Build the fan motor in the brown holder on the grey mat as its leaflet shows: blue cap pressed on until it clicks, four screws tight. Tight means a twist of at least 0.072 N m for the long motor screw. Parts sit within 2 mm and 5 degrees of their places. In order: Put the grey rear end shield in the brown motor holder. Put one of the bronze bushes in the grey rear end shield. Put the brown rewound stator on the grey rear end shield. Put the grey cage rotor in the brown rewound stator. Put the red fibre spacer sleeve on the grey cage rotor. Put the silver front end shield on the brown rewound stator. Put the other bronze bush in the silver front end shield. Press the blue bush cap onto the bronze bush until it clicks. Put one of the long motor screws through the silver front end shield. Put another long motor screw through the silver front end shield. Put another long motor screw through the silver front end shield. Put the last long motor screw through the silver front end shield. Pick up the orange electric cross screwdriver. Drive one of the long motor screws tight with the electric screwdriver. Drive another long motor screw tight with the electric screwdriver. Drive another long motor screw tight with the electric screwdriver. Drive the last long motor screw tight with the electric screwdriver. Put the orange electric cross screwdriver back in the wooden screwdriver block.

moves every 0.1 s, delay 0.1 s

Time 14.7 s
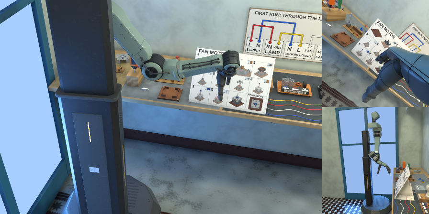C535 R573746634500600500515500599115t519487648i527625649m505626650r484626645e492707621

hold
R500497500
R500490500e500491500
R500482500e500482500
R500477500e500478500
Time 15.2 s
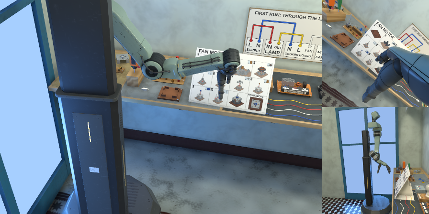C535 R573743633500600500515500599115t519487648i527625649m505626650r484626645e492706621

R499476500e500479500
R499477500e500480500
R500482500e500481500
R500490500e499484500
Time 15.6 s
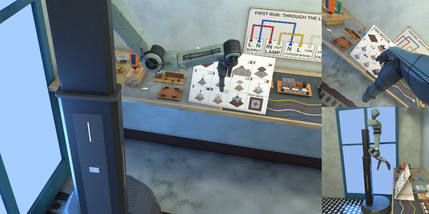C535 R573732634500600500515500599115t519487648i527625649m505626650r484626645e492696621

hold
hold
hold
hold
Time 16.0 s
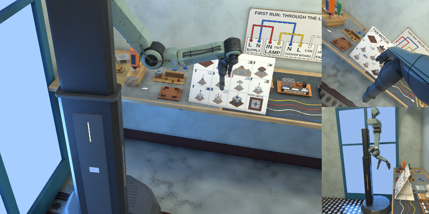C535 R573731634500600500515500599115t519487648i527625649m505626650r484626645e492692621

hold
B500500499
B500500496
B499500491
B499500485
B499500481
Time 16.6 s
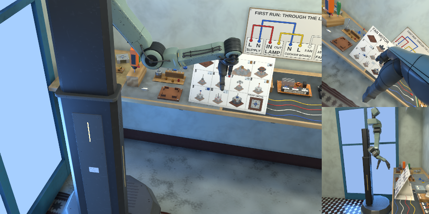C535 R573731632500600500516500599115t519487648i527625649m505626650r484626645e492692620

B499500476
R500500499 B499500472
B498500468
B498500464
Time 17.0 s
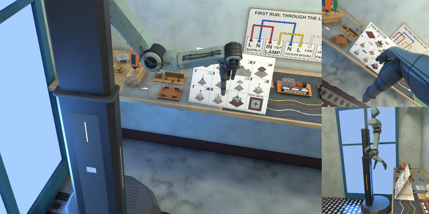C535 R574731621500600500523500597115t519487648i527625649m505626650r484626645e492692615

B498500459
B498500455
B497500452
B497500449
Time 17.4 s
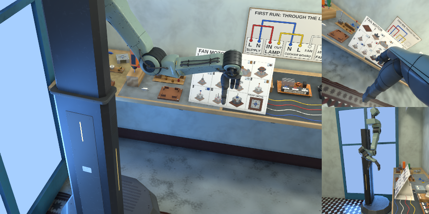C535 R573731602500600500535500594115t519487648i527625649m505626650r484626645e491692606

B497500446
B497500442
B497500440
R500499499 B496500438
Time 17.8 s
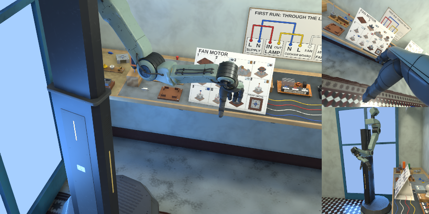C535 R569731576500600500550500587115t519487648i527625649m505626650r484626645e489692594

B496500436
B496500434
R500500500 B497500432
B496500431
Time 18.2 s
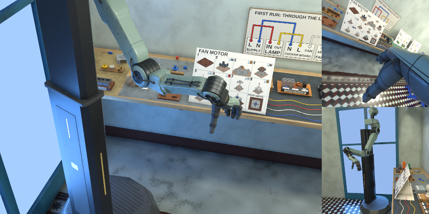C535 R558731548500600500566500575115t519487648i527625649m505626650r484626645e483692581

R500500500 B496500431
B496500430
B496500430
B496500431
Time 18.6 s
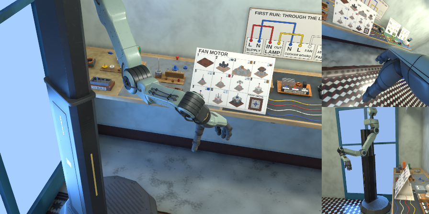C535 R540731520500600500580500559115t519487648i527625649m505626650r484626645e474692568

B496500431
B496500432
B497500433
B497500434
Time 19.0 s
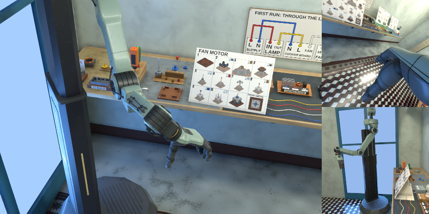C535 R517731496500600500591500541115t519487648i527625649m505626650r484626645e463692558

B496500436
B496500439
B497500441
B497500444
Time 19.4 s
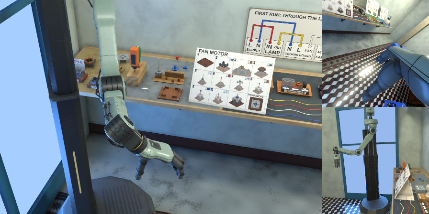C535 R492731480500600500598500522115t519487648i527625649m505626650r484626645e451692551

R499500501 B497500447
B497500450
B497500454
B497500458
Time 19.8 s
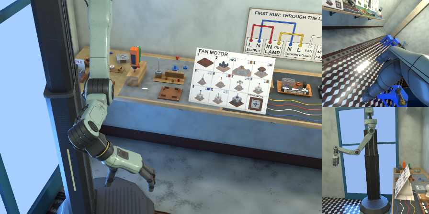C535 R468731470500600500600500506115t519487648i527625649m505626650r484626645e440692547

B498500462
B498500466
R499500501 B498500470
B499500474
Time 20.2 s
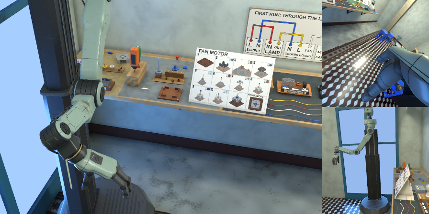C535 R450731465500600500600500494115t519487648i527625649m505626650r484626645e431692545

B499500478
B499500483
R499500501 B499500488
B499500493
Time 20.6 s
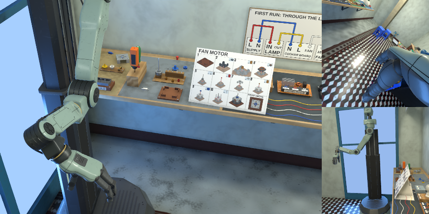C535 R440731463500600500599500487115t519487648i527625649m505626650r484626645e426692544

B500500498
R500499500 B505500504
B512500510
B520500518
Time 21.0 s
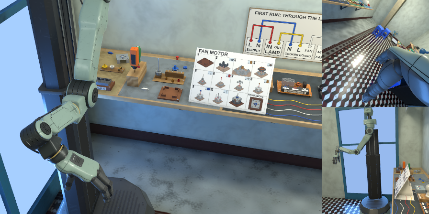C535 R439731463500600500599500486115t519487648i527625649m505626650r484626645e426692544

B527501525
R498500504 B534501531
B541501534
R499500501 B547502539
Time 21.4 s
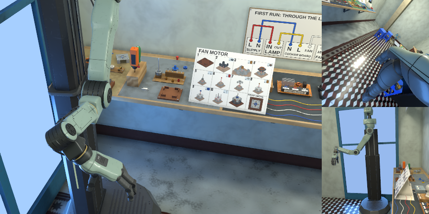C535 R461731463500600500600500492115t519487648i527625649m505626650r484626645e442692543

B552502544
B555503545
B558503548
B561503549
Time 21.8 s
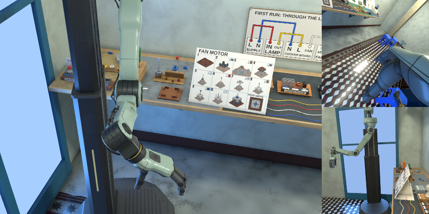C535 R502731468500600500600500506115t519487648i527625649m505626650r484626645e473692545

B562503549
B562503550
B560503549
B558503548
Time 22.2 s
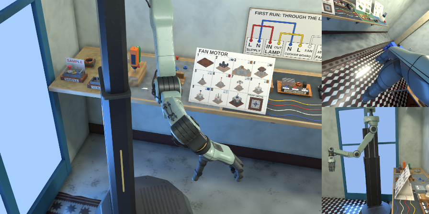C535 R550731481500600500598500521115t519487648i527625649m505626650r484626645e509692552

B555503545
B552502541
B547502536
B540502533
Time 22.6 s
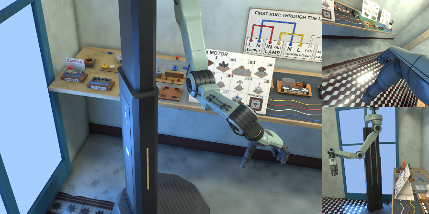C535 R591731499500600500594500535115t519487648i527625649m505626650r484626645e541692564

B534501528
B527501521
B520501516
R501500497 B512501509
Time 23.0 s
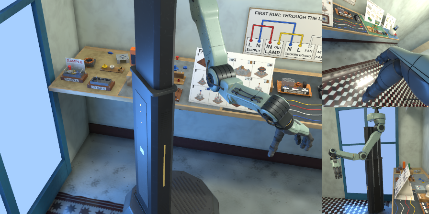C535 R616731513499600500590501543115t519487648i527625649m505626650r484626645e560692573

hold
hold
hold
hold
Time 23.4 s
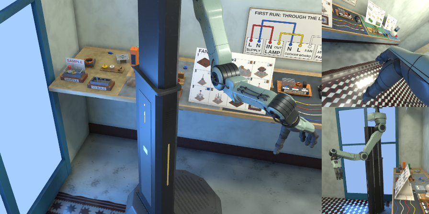C535 R620731516500600500590500544115t519487648i527625649m505626650r484626645e563692575

hold
hold
hold
hold
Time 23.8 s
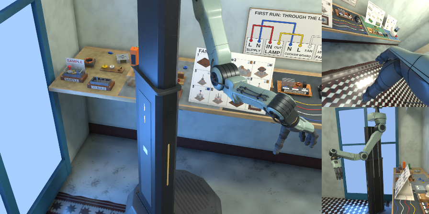C535 R620731516500600500590500544115t519487648i527625649m505626650r484626645e563692575

hold
Rm500498500
Ri497500500m500477498r500488501
Ri495500500m501448482r500451492
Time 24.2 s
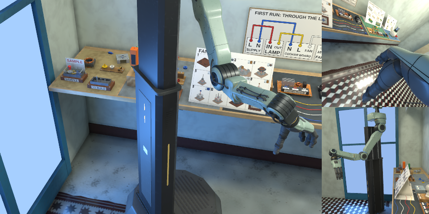C535 R620731516500600500590500544115t519487648i527625649m505625650r484626645e563692575

Ri493500499m502436455r502430465
Rm502455450r503441438
Rm502481465r503474446
Rm501496487r501495471
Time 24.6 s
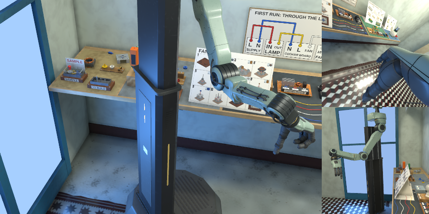C535 R620731516500600500590500544083t519487647i520622650m507557608r486553609e563692575

Rm500498492r500500491
Ri500501500m500500494
R498497504t500503501i500497500m500500496
R496493511t500507501i500496500
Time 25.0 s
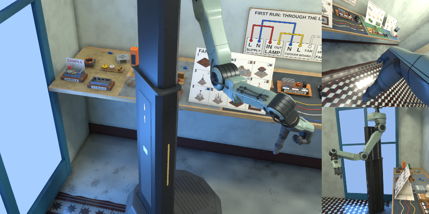C535 R620731516500600500590500544080t520487647i520621650m508552591r487548580e563692575

R487490517t500510501i500495500
R476487521500501500500t500506500i500496500
R465486522500502500500t500504500
R457485521500502500500t500504501i500495501m500500499
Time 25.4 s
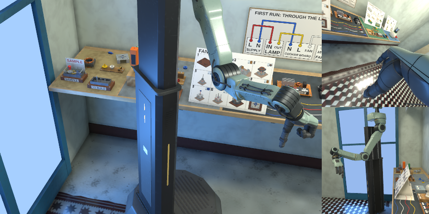C535 R626727523500600500590500544068t520497649i520615650m508553590r487548580e565694579

R453486519t500502500i499500500m500499500
R451488518501502501500m500499500
R450489517m500500501
R450490516500502501500i500501500
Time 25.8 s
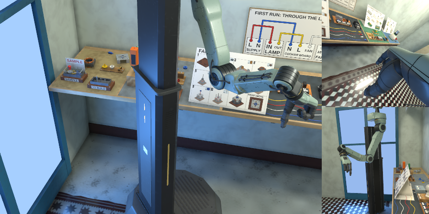C535 R630721544500600499591500541064t520499649i519613650m508552590r487548580e564702592

R450491515500502501500
R449492514500502501500
R449492513m500500499
R449493513500501501500
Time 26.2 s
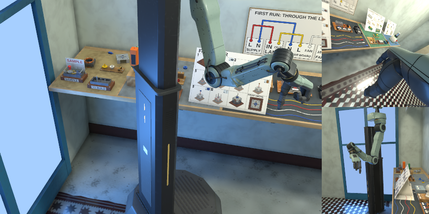C535 R633716567500600499593501538065t520499649i519614650m508552590r487548580e562707606

R449493513501502501500
R449494513501502501500
R448495512500502501500
R448495512
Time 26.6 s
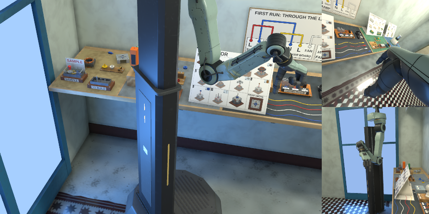C535 R634713591500600499594500535065t520499649i519614650m508552589r487548580e557711618

R449495512501501501500
R449497511501502501500
R449498510
R449498510500502501500
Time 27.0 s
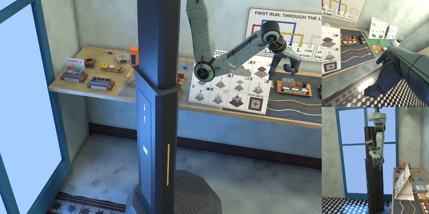C535 R635711614500600499595501532065t520499649i519614650m508552589r487548580e552712627

R451498510
R452499511501501501500
R453500510501502501500
R454500509
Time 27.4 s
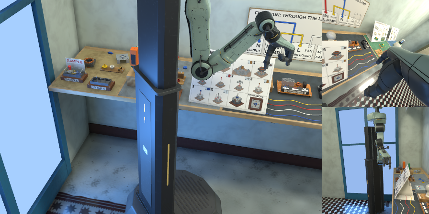C535 R635711637499600499595501530065t520499649i519614650m508552589r487548580e548713632

R454501509501501501500
R454502509501501501500
R453503509500502501500
R451504510500502501500
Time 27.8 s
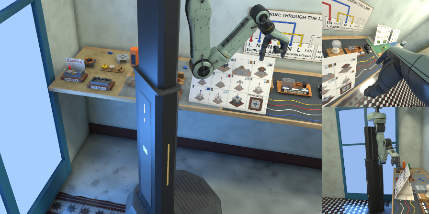C535 R636711658500600499596500527065t520499649i519614650m508552589r487548580e547713634

R449505510
R449506509500501501500
R448507509500502501500
R449509510501502501500
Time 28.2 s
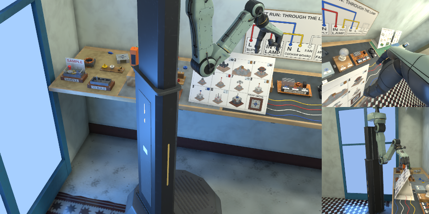C535 R635713680500600499597501524065t520499649i519614650m508552589r487548580e551712639

R449511509501502501500
R449513509
R450514509500501501500
R451516509500502501500
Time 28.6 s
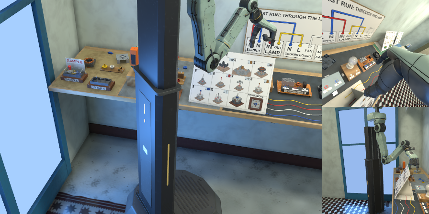C535 R635718704500600499598500521065t520499649i519614650m508552589r487548580e555711647

R452519508
R453522508501501501500
R454524508501502501500
R457528508
